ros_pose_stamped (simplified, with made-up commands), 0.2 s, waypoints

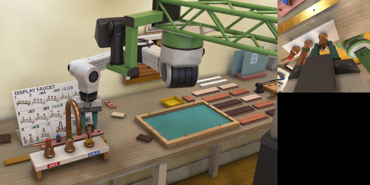R 643 151 956, 0 1 -100, -54 -84 -1, 34. Base. Camera -320 948 1670, 60 -68 -41, -74 -67 3
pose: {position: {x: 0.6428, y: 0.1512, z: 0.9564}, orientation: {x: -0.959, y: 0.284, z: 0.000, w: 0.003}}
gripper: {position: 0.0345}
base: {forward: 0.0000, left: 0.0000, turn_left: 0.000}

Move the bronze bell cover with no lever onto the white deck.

pose: {position: {x: 0.6487, y: 0.1223, z: 0.9627}, orientation: {x: -0.959, y: 0.284, z: 0.000, w: 0.003}}
gripper: {position: 0.0000}
